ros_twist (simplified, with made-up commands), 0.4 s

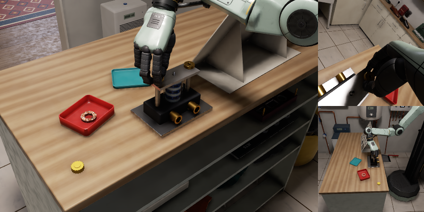R 631 83 147, 0 0 -100, -17 99 0, 22, tips 20 35 148, 31 76 150, 8 76 149, -13 48 79. Camera 208 685 628, 45 -64 -62, -81 -58 2

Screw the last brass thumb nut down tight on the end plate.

twist: {linear: {x: 0.000, y: 0.001, z: -0.001}, angular: {x: 0.00, y: 0.00, z: -1.43}}
gripper: {position: 0.005}
thumb: {thumb_x: 0.002, thumb_y: 0.019, thumb_z: -0.005}
index: {index_x: -0.001, index_y: -0.013, index_z: -0.004}
middle: {middle_x: 0.000, middle_y: -0.012, middle_z: -0.004}
ring: {ring_x: 0.000, ring_y: 0.000, ring_z: -0.011}
